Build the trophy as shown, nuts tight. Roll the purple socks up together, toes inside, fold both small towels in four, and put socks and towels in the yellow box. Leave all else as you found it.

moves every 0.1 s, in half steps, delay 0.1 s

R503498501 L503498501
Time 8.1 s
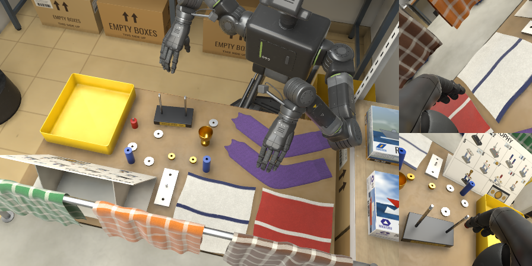C558 R482741483500600500450500413096t515488623i521606624m504606625r487607622l472604602e479700582 L554747390500600500550500587096t515512623i521394624m504394625r487393622l472396602e622754411

B504497500
B514489500
B526478500
B536470500
B540467500
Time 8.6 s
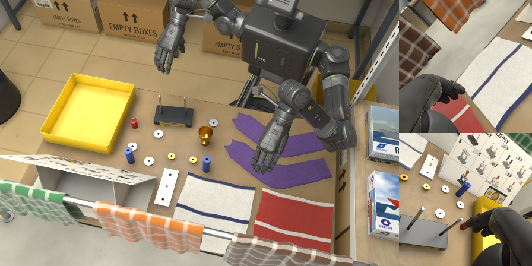C558 R474740480499600500450500413096t515488623i521606624m504606625r487607622l472604602e472700579 L547747387499600500549500587096t515512623i521394624m504394625r487393622l472396602e616754408

B536471500
B527478500
B514488500
hold
hold
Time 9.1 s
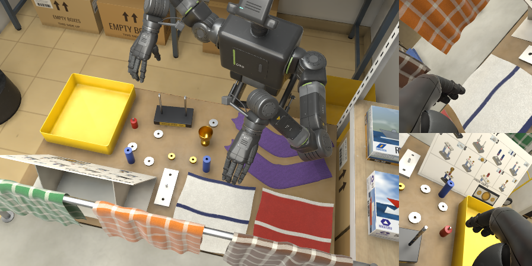C558 R455741473501600500450501413096t515488623i521606624m504606625r487607622l472604602e453700572 L528747380500600500550500587096t515512623i521394624m504394625r487393622l472396602e597754401

hold
hold
hold
hold
hold
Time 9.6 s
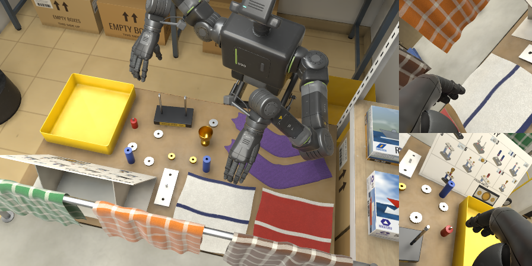C558 R456741473500600500450500413096t515488623i521606624m504606625r487607622l472604602e453700572 L528748380500600500550500587096t515512623i521394624m504394625r487393622l472396602e596754401

hold
hold
hold
hold
R504492502 L504490502
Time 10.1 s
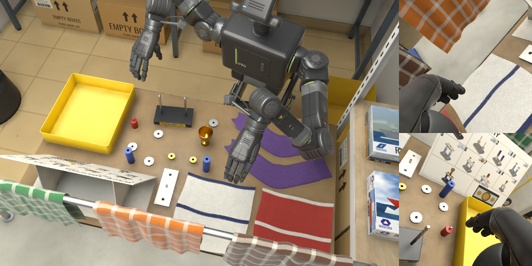C558 R456741473500600500450500413096t515488623i521606624m504606625r487607622l472604602e453700572 L529747380500600500550500587096t515512623i521394624m504394625r487393622l472396602e596754401

R505478504498500501500e505480504 L505476504498500501500e500482507
R506462506e509458507 L503460505e499468514
R504448507e511438507 L503446505e498456520
R503444505e514434503 L505444504e494452522
R503442501e513436502 L503442501e495450519
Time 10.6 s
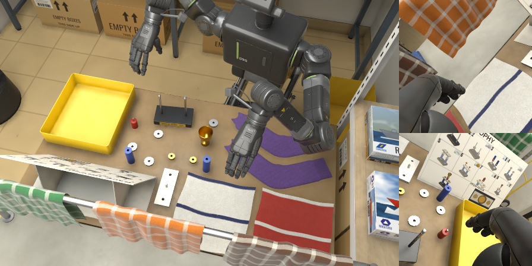C558 R456733474500600499451499413096t515488623i521606624m504606625r487607622l472604602e454694574 L529738381500600499550501587096t515512623i521394624m504394625r487393622l472396602e596748403

R502448499e510440501 L502450499e497454518
R502454499e508444502 L502454499e499456517
R502456499e508446502 L503456501e500458516
R503456501e505448501 L503456501e500458516
R503456501e505448501 L503458501e500458516
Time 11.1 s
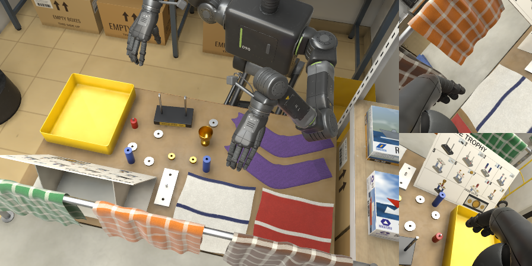C558 R456721474500600500450500413096t515488623i521606624m504606625r487607622l472604602e457678574 L529726381500600500550501587096t515512623i521394624m504394625r487393622l472396602e595736408

R503456501e505446501 L501458502e500458516
R502456499e507446500 L502456499e499458514
R502456499e504448500 L502458499e499460514
R502456499e504450500 L502458499e497460514
R502456499e504450500 L500460500e497462514
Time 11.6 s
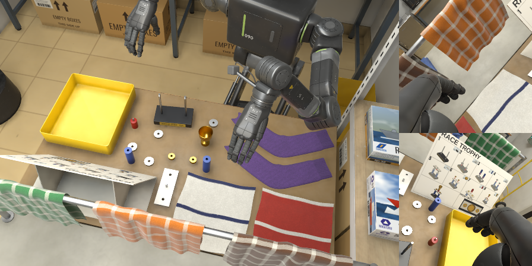C558 R456710474500600500450500413096t515488623i521606624m504606625r487607622l472604602e459665574 L529716381500600500550500587096t515512623i521394624m504394625r487393622l472396602e595725412

R502460499e503452498 L502462499500500500500e494464513
R502470499e499454498 L502470499e497470514
R502482499500500500500e498470497 L502484499e494484510
R500494500 Le496496505
hold
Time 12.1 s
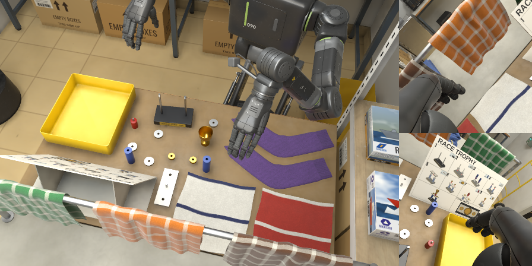C558 R456703473500600500451500413096t515488623i521606624m504606625r487607622l472604602e459654573 L529710380500600500550500587096t515512623i521394624m504394625r487393622l472396602e594717415

R503496501500500500500
L503494501500500500500
L504496502
hold
Ri499500500m500493500r500499500
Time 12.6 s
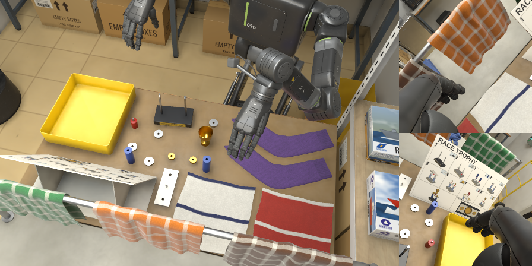C558 R456704473500600500451500413096t515488623i521606624m504606625r487607622l472604602e459654573 L529710380500600500550500587096t515512623i521394624m504394625r487393622l472396602e593718415

Ri497500500m500467494r500480501l501492504
Ri495500500m501445473r501448487l503463506
Ri495500500m502450457r502438457l507439486
Rm502473461r502459447l506447460
Rl504474456
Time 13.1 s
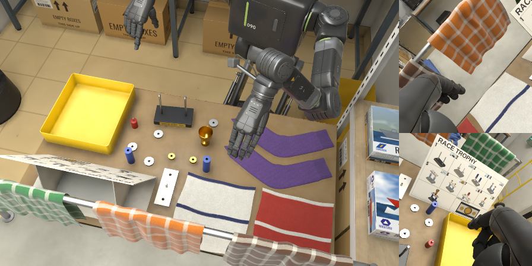C558 R456704473500600500450500413073t515488623i516605624m505547591r489544593l477551599e459654573 L529710380500600500550500587096t515512623i521394624m504394625r487393622l472396602e593718415

Rm500497492r501499488l500497475
Rm500500495r500500498l500500492
Rm500500496r500500498l501500498
Rl501500498
Rr500500498l501500498
Rr500500498l500500498
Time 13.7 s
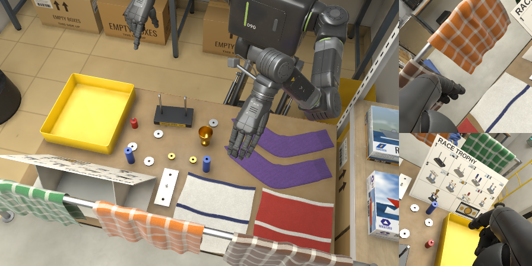C558 R456703473500600500451500413072t515488623i515605624m506543574r490540568l479539562e459654573 L529710380500600500550500587096t515512623i521394624m504394625r487393622l472396602e593718415

R501498502l500500498
R494496506
R481492511497502499500
R466488521
R454486528496502498500e488530531
R442488535496502498500e487538536
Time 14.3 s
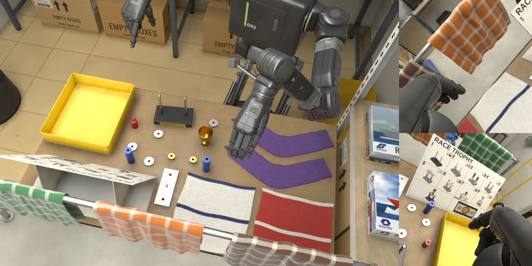C558 R452702475500600499450499414072t515488623i515605624m506543574r490540566l479539560e457657576 L529710380500600500550500587096t515512623i521394624m504394625r487393622l472396602e593718415

R432492543493502497500e483550542
R424500548495500496500e477564544
R421510552494498494500e475576540
R421522552496494493500e474584534
R425538550497490490500e473594528
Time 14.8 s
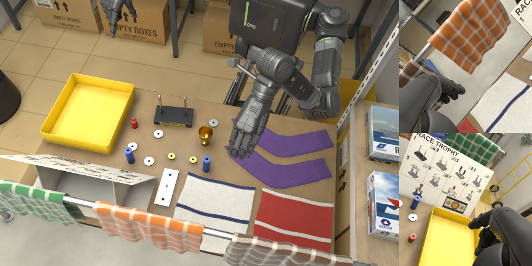C558 R434702485505600494449497414072t515488623i515605624m506543574r490540566l479539560e453671586 L529710380500600500550500587096t515512623i521394624m504394625r487393622l472396602e593718415

R432552543496486489500e470604516
R441568530497480488500
R454580513497474488500e469614488
R471592494497466488500e470618469
R488596472497458490500e468616447
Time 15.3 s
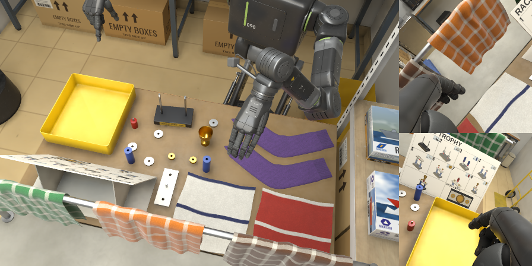C558 R418717494516598492462498408072t515488623i515605624m506543574r490540566l479539560e445697589 L529710380500600500550500587096t515512623i521394624m504394625r487393622l472396602e594718415

R505596453495452491500e473604432
R523588430494446494500e475594412
R540582415493440497500e479578398
R556570403492436502500e483564386
R567554397491434505500e492550381
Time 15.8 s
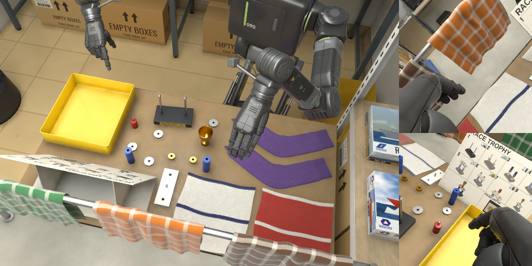C558 R420740481526596496504495400072t515488623i515605624m506543574r490540566l479539560e438722570 L528710380500600500550500587096t515512623i521394624m504394625r487393622l472396602e594718415

R576540397491434508500e498534375
R581526398490434511500e503518377
R584514403489436513500e508504381
R582504411490440515500e513494385
R578494421490444515500e517484396
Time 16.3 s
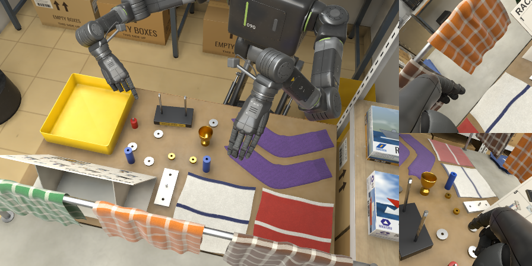C558 R438751456519598503558491419072t515488623i515605624m506543574r490540566l479539560e438730540 L529710380500600500550500587096t515512623i521394624m504394625r487393622l472396602e594718415

R575490430490448515500e521480406
R567486441492452514500e522476417
R558486453494460513500e521476429
R549486461496466512500e519476442
R539488472494474510500e516482453
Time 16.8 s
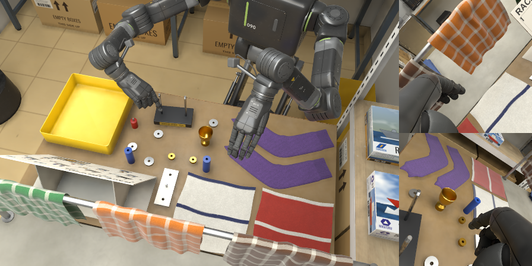C558 R454749439506600502588495453072t515488623i515605624m506543574r490540566l479539560e443725518 L529710380500600500550500587096t515512623i521394624m504394625r487393622l472396602e594717415

R528490481495482508500e512486469
R517492490499490505500
hold
R503498501500498500500
R501498502
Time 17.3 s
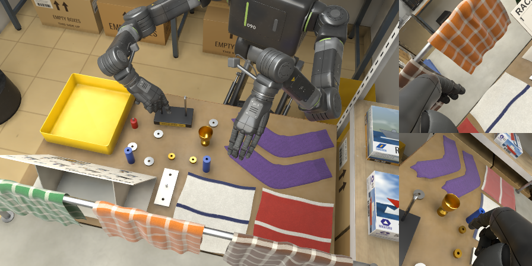C558 R460747434500600500594500466072t515488623i515605624m506543574r490540566l479539560e445722511 L529710380500600500550500587096t515512623i521394624m504394625r487393622l472396602e594717415

hold
hold
hold
hold
R504496502
hold
R504496502
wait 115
R501504502t500501500i500496501
R502512503t500506502i500488502
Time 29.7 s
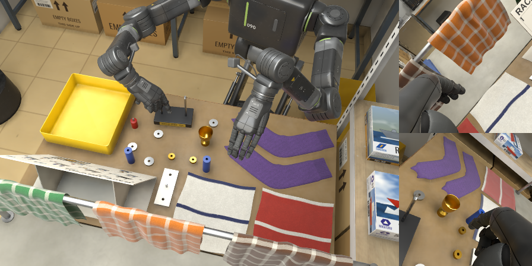C558 R460747434500600500594500466072t515488623i515605624m506543574r490540566l479539560e445722511 L529710380500600500550500587096t515512623i521394624m504394625r487393622l472396602e594718415

R502524503t500511501i500483497
R502530503t500514500i500486494
R501536502t500511498i500489488
R501542502t500509493i501491486
R502546503t500511486i500496492
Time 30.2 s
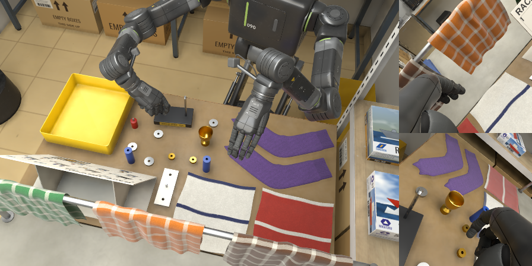C558 R460753434500600500594500466046t515503624i515584618m506543574r490540566l479539560e445725512 L529710380500600500550500587096t515512623i521394624m504394625r487393622l472396602e594718415

R502544503t500511486i500498496
R502542503t500508498i501495497m500500499r500501499l500501499
R500542504t499498501i500499498m500501500r500501500
R499542503t500499500i500499500m501500500
R501544502t500507494i501495498m500500498r500500499l500500498
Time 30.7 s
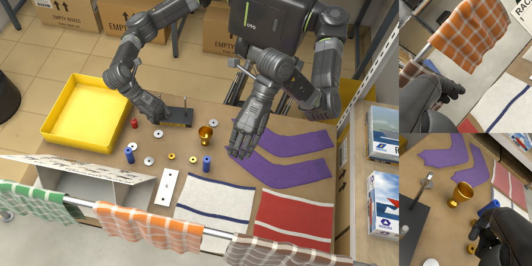C558 R460765434500600500594500466029t516515613i516576607m506544574r490540565l479539559e446730514 L529710380500600500550500587096t515512623i521394624m504394625r487393622l472396602e594718415

R504544502t500500496i500501500m500500501r500499500l501500500 L503498501
R504544502t501500496m500500501r500500501
R502542503r500500501l500500501
R501540502t500500499
R501536502e503510501
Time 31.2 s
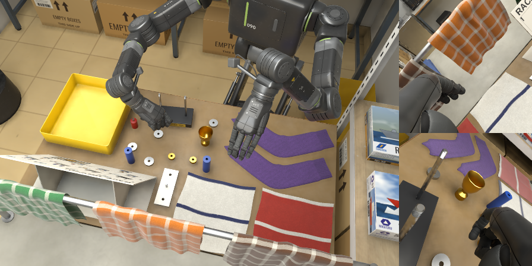C558 R460777435500600500594500466029t516516607i516578608m506544574r490540566l479539559e447736515 L529710380500600500550500587096t515512623i521394624m504394625r487393622l472396602e594717415

R501530502
R502520503
R502512503
hold
hold
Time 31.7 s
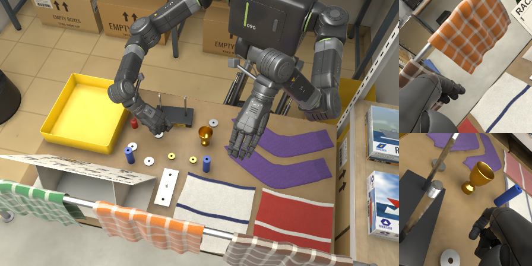C558 R460784435500600500594500466029t516516607i516578608m506544574r490540566l478539559e448738515 L529710380500600500550500587096t515512623i521394624m504394625r487393622l472396602e594718415

hold
R503502501
R503510501
R503518501
R500524500
R500528500
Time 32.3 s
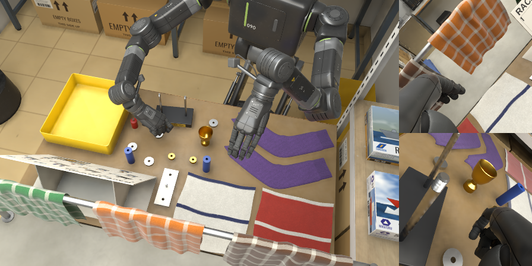C558 R460786435500600500594500466029t516516607i516578608m506544574r490540566l478539559e448739515 L529710380500600500550500587096t515512623i521394624m504394625r487393622l472396602e593718415

R500528500
R501526502
R501522502
R503518501
R503516501
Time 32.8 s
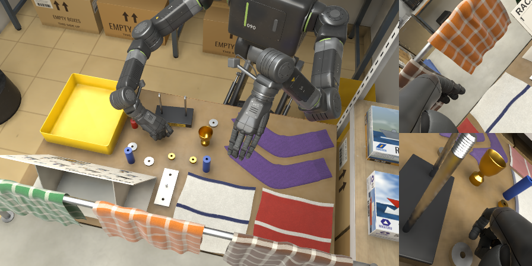C558 R460793435500600500594500466029t516516607i516578608m506544574r490540566l478539559e450742515 L529710380500600500550500587096t515512623i521394624m504394625r487393622l472396602e593718415

R503512501
R501506502
hold
R501500502
hold
Rt500499500
hold
Rt501506499i500495500
Rt501505499
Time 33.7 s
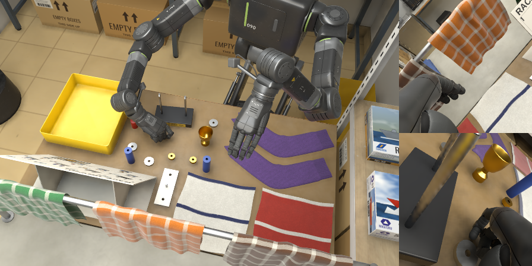C558 R460796435500600500594500466029t516516607i516578608m506544574r490540566l478539559e451743514 L529710380500600500550500587096t515512623i521394624m504394625r487393622l472396602e593718415

Ri501495500
Rt501502500i501495500
Ri500495500
Rt500502500i500495500
Ri501495500
